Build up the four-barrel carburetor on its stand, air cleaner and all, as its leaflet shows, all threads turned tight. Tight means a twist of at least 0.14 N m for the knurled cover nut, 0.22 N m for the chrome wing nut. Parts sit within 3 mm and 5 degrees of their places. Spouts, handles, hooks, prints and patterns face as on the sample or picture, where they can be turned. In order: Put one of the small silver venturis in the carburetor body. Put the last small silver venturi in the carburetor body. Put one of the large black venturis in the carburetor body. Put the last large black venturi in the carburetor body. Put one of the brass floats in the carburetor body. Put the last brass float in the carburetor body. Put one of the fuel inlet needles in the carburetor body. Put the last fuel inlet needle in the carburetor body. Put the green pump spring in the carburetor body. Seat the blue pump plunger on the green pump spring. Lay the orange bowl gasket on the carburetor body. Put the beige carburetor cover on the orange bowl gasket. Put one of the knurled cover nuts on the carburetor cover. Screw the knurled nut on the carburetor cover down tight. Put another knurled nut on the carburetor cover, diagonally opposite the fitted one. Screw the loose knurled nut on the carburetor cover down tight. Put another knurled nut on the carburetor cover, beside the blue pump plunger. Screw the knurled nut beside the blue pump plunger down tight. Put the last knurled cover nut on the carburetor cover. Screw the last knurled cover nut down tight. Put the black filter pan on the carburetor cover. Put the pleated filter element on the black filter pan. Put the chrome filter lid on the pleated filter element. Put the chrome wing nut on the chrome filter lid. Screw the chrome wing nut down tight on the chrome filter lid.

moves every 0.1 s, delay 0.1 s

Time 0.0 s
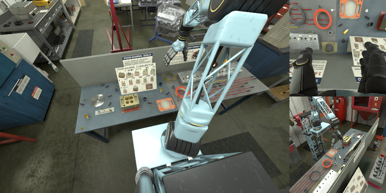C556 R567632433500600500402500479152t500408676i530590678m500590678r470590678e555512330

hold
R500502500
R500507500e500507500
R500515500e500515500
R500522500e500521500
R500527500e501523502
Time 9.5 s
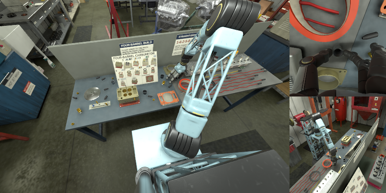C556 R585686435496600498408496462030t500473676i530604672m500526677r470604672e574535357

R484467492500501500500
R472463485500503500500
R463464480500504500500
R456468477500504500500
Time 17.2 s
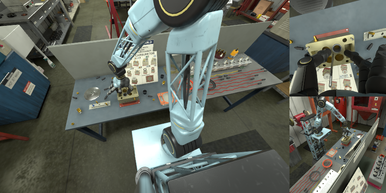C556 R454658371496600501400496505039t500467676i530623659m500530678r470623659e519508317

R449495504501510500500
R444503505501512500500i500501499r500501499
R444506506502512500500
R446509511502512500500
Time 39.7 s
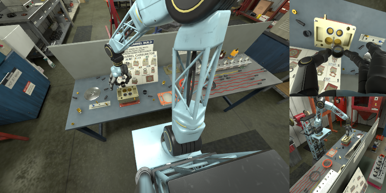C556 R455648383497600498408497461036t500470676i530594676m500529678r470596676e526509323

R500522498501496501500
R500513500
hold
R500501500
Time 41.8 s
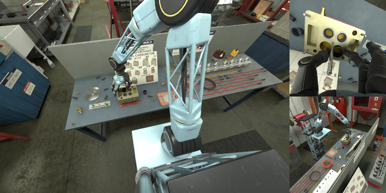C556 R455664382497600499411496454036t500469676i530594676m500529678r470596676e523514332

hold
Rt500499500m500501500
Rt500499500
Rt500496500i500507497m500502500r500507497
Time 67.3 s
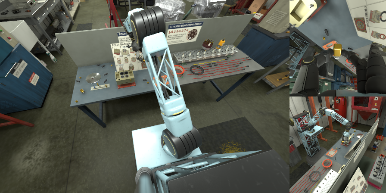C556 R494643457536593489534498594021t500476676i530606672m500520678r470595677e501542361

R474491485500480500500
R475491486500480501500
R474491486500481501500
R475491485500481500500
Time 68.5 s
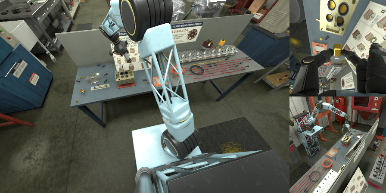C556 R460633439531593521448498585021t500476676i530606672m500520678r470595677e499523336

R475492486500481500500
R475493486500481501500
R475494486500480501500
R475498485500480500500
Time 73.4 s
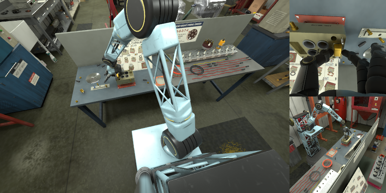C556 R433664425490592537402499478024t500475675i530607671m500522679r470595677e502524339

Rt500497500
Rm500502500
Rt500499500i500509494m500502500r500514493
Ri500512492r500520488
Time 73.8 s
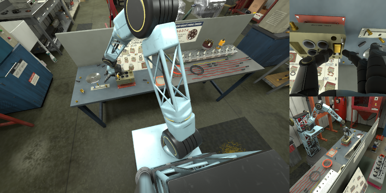C556 R433664425490592537402499478028t500472676i530606672m500524678r470595677e502524339

Ri500509493r500521487
Ri500511491r500517488
Ri500510492r500512491
Rr500507494
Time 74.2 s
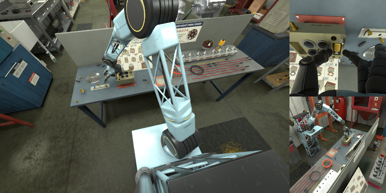C556 R433664425490592537402499478030t500472676i530618663m500525678r470619662e502524339

Ri500504496r500504496
R500495500r500502498
R500488500i500501499r500504496
R501477500499500500500
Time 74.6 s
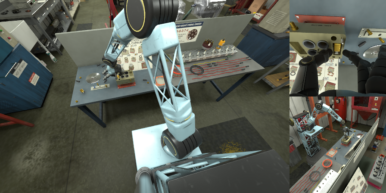C556 R433663425490592537402499478030t500472676i530623658m500525678r470621660e503523338

R503468501497499499500t500499500m500501500
R504458503494499499500t500498500m500503500r500503497
R506451504492499498500
R506450505492499498500
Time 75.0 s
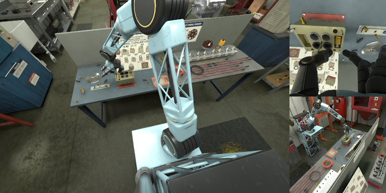C556 R434652425491594534403499477031t500471676i530625657m500526678r470621660e509520337

R506451505492499498500
R506459504493500499500r500503497
R505467503495500499500
R504478502
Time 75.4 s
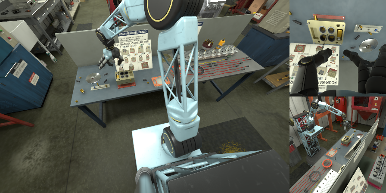C556 R437633426493597524403498476035t500470676i530625657m500528678r470620661e517517336

R502486501r500503497
R502494501
Rr500503497
Rr500503497
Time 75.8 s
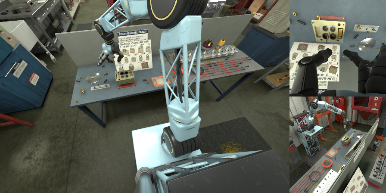C556 R438626427493597522403498476035t500470676i530625657m500528678r470618663e518516335

Rr500503497
hold
Rr500505496 B500500505
B500500516
B500500531
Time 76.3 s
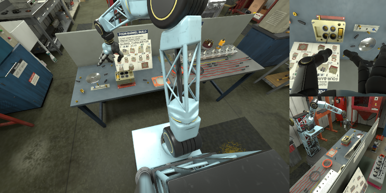C556 R438626427493597522403498477035t500470676i530625657m500528678r470616665e518517335

R498499499r500505496 B500500544
R498499499r500505496 B500500556
R499500499 B500500564
R499500499500499500500 B500500571
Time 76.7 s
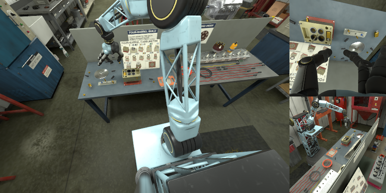C556 R437626427493597522403498476035t500470676i530625657m500528678r470622660e518517335

B500500574
B500500575
B500500573
B500500568
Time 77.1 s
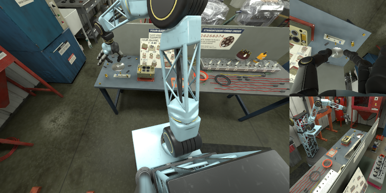C556 R437626427493597521403498476035t500470676i530625657m500528678r470625657e516517334

B500500559
B500500548
B500499536
R502500501 B500499523
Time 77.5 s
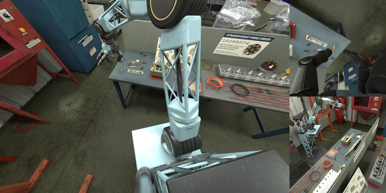C556 R437626427493597522403499476035t500470676i530625657m500528678r470625657e518517335

B501499509
R503500502500501500500 B509499501
R502500501e503501503 B523499499
B539500501
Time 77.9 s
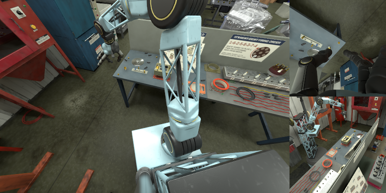C556 R438625427493597522403499476035t500470676i530625657m500528678r470625657e518517338

B551500503
B558500502
B562500501
B563500501
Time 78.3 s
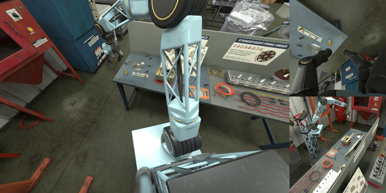C556 R438626427493597522403499477035t500470676i530625657m500528678r470625657e519517336

B560500501
B553500500
B541500500
B527500500
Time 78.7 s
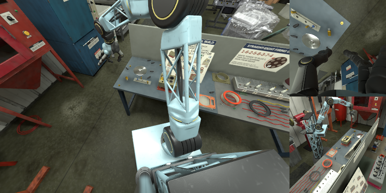C556 R438626427493597522403499477035t500470676i530625657m500528678r470625657e519517337

B512500500
hold
hold
hold
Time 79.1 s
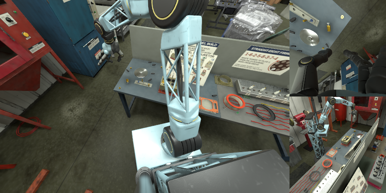C556 R438626427493597522403499477035t500470676i530625657m500528678r470625657e519517336

hold
R500500500
hold
hold
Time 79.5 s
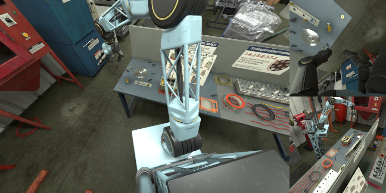C556 R438626427493597522403499477035t500470676i530625657m500528678r470625657e519517336

hold
hold
R502506501
R505513502499500500500
R508524503496500499500
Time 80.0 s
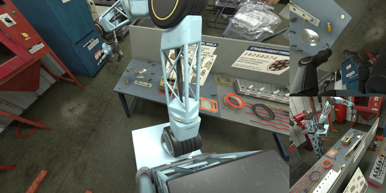C556 R438627427493597522403499477035t500470676i530625657m500528678r470625657e519517337

R511533505492499498500
R514543507487498497500
R516548509484498496500
R516551509482498496500
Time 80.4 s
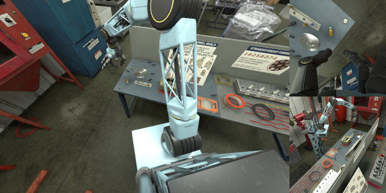C556 R443642429496600508403499475035t500470676i530625657m500528678r470625657e519526350

R516551509482498495500
R515550509482498495500
R513546507483498495500
R510539505487498497500
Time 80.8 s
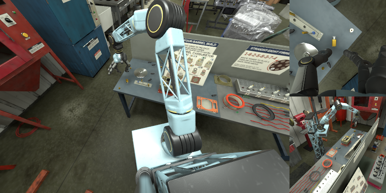C556 R449660431502599486404498473035t500470676i530625657m500528678r470625657e517540364

R507531503492499498500
R504520501
R501512501
R500505500
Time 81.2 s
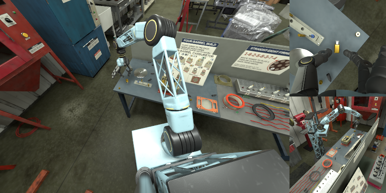C556 R452673433506596473404498472035t500470676i530625657m500528678r470625657e515553374

R500502500500500500500
R500500500
hold
R500500499
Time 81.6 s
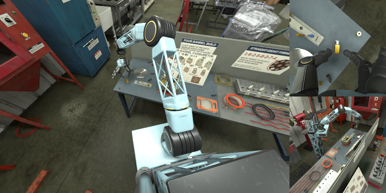C556 R452675433506596473404498472035t500470676i530625657m500528678r470625657e515553375

R500505500
R500511500
R501520500
R501526499
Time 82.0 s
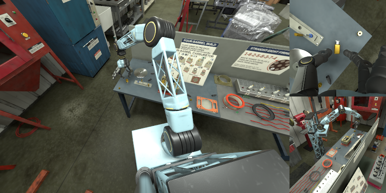C556 R452678433506596473404498472035t500470676i530625657m500528678r470625657e515554376

R500527500
R500523500
R500516500
R500510500
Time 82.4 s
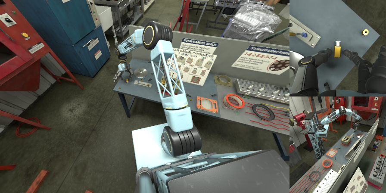C556 R452688433506596473404498472035t500470676i530625657m500528678r470625657e514559378

hold
hold
Rt500501500m500497499
Rt500504500m500494499
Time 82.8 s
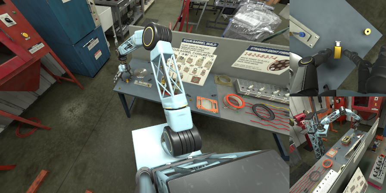C556 R452690433506596473404498472034t500470676i530625657m500528678r470625657e513561379

Rm500495500
Rt500504500m500496500
Rt500504500m500496500
Rt500504500m500495500
Rt500504500
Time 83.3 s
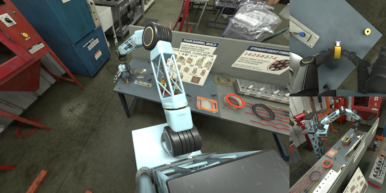C556 R452690433506596473404498472024t500475676i530625657m500522678r470625657e513561379

Rt500502499i500499501m500496498r500499501
Rt500505498i500495505m500490496r500495505
Rt500509497i500493506m500486494r500493506
Ri500492506r500492507
Ri500490507r500490508
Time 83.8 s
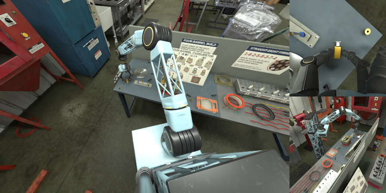C556 R452690433506596473404498472021t500476676i530618663m500520677r470619662e513561379

Rt500509497i500493505m500487496r500493505
Ri500497502r500494504
Rr500496503
Ri500502499r500496503
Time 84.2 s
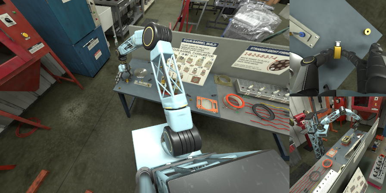C556 R452690433506596473404498472021t500476675i530606671m500520677r470610669e513561379

R501496500
R501491500500501500500m500486495r500499501
R500484500500505500500
R500478500500510500500
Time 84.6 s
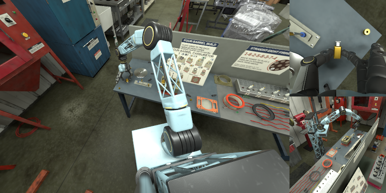C556 R452687433506596473404498473021t500476675i530608671m500520678r470607671e514559378

R502472500500515500500
R504468499500518500500
R506467498499520500500
R508468498499520500500
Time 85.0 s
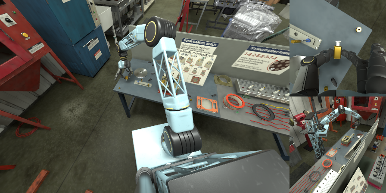C556 R453678433501596473400498491021t500476675i530608670m500520678r470607671e516553375

R512469498500520500500
R515470496500520500500
R519472495499521500500
R522475494499521500500
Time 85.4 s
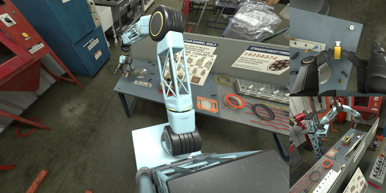C556 R457665431493596474402498519021t500476675i530608670m500520678r470607671e522542368

R524478494499520500500
R526480493500520500500
R528483493500520500500
R530485492499520500500
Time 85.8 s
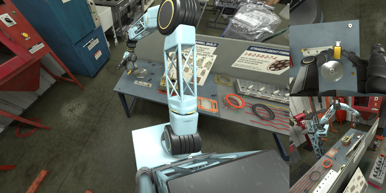C556 R466656429485596477412498547021t500476675i530608670m500520678r470607671e529532359

R530487491499519500500
R531489491499520500500
R531490491500520500500
R532491492500520499500
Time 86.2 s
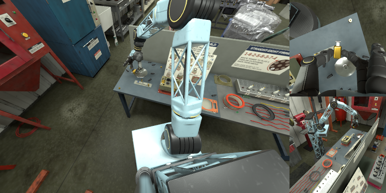C556 R478650425479596481429498570021t500476675i530608670m500520678r470606671e535523349

R532492492500520499500
R532492491499520500500
R531491490499520500500
R532491491500520500500
